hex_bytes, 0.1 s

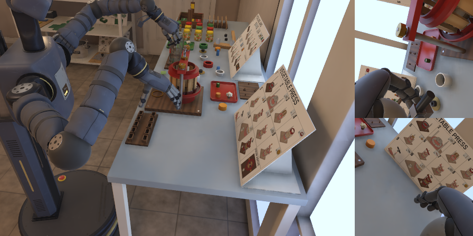R -43 485 747, 0 100 0, 99 0 15, 96, tips 15 -12 123, 21 106 124, 4 106 125, -13 107 122, -28 104 102. L 0 487 1341, 28 88 38, -81 0 59, 14, tips 15 -32 124, 24 -60 125, 7 -60 125, -10 -43 56, -22 -42 51. Base. Camera 689, 2 59 81, 100 -4 0

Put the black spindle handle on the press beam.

800800800800800800000800800800800800800800800800800800800800800800800800800800800800FEF800800800800800800800800800800800800800800800800800800
